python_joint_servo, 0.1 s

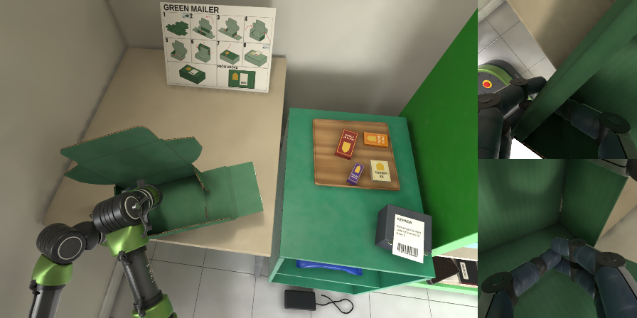R joints -29 27 88 -22 -83 -78, 665 102 114, 37 55 -75, -51 79 33, 0, tips 0 -5 143, 12 2 145, -12 2 145. L joints -7 6 108 23 -75 149, 552 112 31, 7 -6 -100, 76 -64 9, 0, tips 0 -4 137, 12 -20 147, -12 -11 146. Torso joints 511. Base. Camera 391 -256 859, 49 9 -87, 12 -99 -4
right.servo_j([-0.503, 0.467, 1.534, -0.385, -1.442, -1.364])
right.gripper.move(0.000)
right.move_thumb(0.000, -0.005, 0.143)
right.move_index(0.012, 0.002, 0.145)
right.move_middle(-0.012, 0.002, 0.145)
left.servo_j([-0.130, 0.100, 1.883, 0.404, -1.302, 2.604])
left.gripper.move(0.000)
left.move_thumb(0.000, -0.004, 0.137)
left.move_index(0.012, -0.020, 0.147)
left.move_middle(-0.012, -0.011, 0.146)
torso.move(0.511)
base.move(0.000, 0.000, 0.000)

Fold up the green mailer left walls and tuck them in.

right.move_thumb(0.000, -0.007, 0.143)
right.move_index(0.012, 0.003, 0.146)
right.move_middle(-0.012, 0.003, 0.146)
left.servo_j([-0.127, 0.097, 1.882, 0.408, -1.297, 2.602])
left.move_thumb(0.000, -0.018, 0.128)
left.move_index(0.012, 0.002, 0.139)
left.move_middle(-0.012, 0.005, 0.138)
